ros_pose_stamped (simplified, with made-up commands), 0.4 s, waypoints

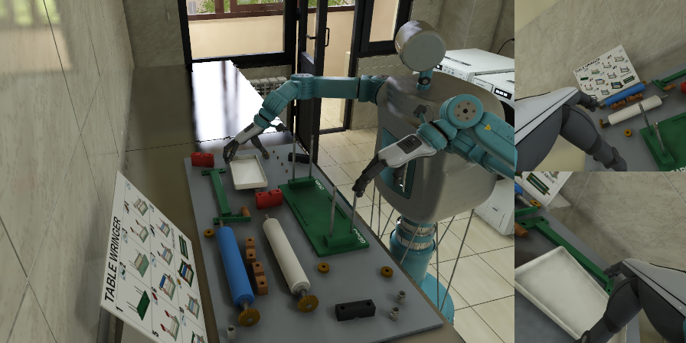R 638 -160 80, 0 0 -100, 99 -10 0, 96, tips 16 -24 116, 21 117 119, 4 118 118. L 450 363 257, 18 -21 -96, -97 -21 -13, 96, tips 15 12 123, 21 -106 124, 4 -106 125. Base. Camera 884 992 713, -21 -84 -50, -97 25 -2
right_pose: {position: {x: 0.6377, y: -0.1596, z: 0.0804}, orientation: {x: -0.742, y: -0.670, z: 0.001, w: 0.002}}
right_gripper: {position: 0.0960}
right_thumb: {thumb_x: 0.0156, thumb_y: -0.0244, thumb_z: 0.1162}
right_index: {index_x: 0.0209, index_y: 0.1168, index_z: 0.1192}
right_middle: {middle_x: 0.0039, middle_y: 0.1180, middle_z: 0.1182}
left_pose: {position: {x: 0.4502, y: 0.3628, z: 0.2568}, orientation: {x: 0.764, y: -0.630, z: 0.137, w: 0.026}}
left_gripper: {position: 0.0960}
left_thumb: {thumb_x: 0.0152, thumb_y: 0.0120, thumb_z: 0.1231}
left_index: {index_x: 0.0212, index_y: -0.1057, index_z: 0.1242}
left_middle: {middle_x: 0.0041, middle_y: -0.1062, middle_z: 0.1253}
base: {forward: 0.0000, left: 0.0000, turn_left: 0.000}

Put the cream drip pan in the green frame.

right_pose: {position: {x: 0.6379, y: -0.1599, z: 0.0773}, orientation: {x: -0.742, y: -0.670, z: 0.000, w: 0.001}}
right_gripper: {position: 0.0957}
right_thumb: {thumb_x: 0.0153, thumb_y: -0.0242, thumb_z: 0.1166}
right_index: {index_x: 0.0211, index_y: 0.1207, index_z: 0.1158}
right_middle: {middle_x: 0.0039, middle_y: 0.1180, middle_z: 0.1181}
left_pose: {position: {x: 0.4502, y: 0.3629, z: 0.2568}, orientation: {x: 0.764, y: -0.630, z: 0.137, w: 0.026}}
